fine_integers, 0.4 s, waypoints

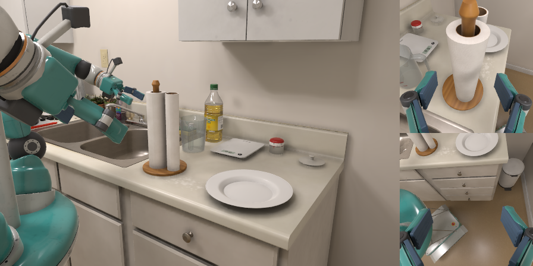R 373 -372 337, 43 62 -65, 75 -65 -12, 96. L 409 310 261, 82 -39 -43, -43 -90 -1, 83. Camera 451 -820 449, 16 95 -27, 99 -17 0
37305,-37211,33698,-23096,-9829,-9681,9597,40917,31030,26135,24171,-5537,15275,8272

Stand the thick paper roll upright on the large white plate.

37284,-37215,33700,-23092,-9832,-9682,9600,48302,27472,22500,24113,-5380,15346,8271
